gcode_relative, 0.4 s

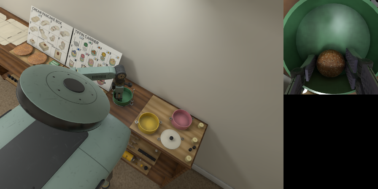R 579 124 30, 0 0 -100, -78 -62 0, 53. Base. Camera -34 -275 1037, 57 21 -79, 52 -84 15

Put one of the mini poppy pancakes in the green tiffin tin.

G91 G1 X-0.1 Y-0.2 Z60.7 A0.0 B0.0 C0.0 S53.2
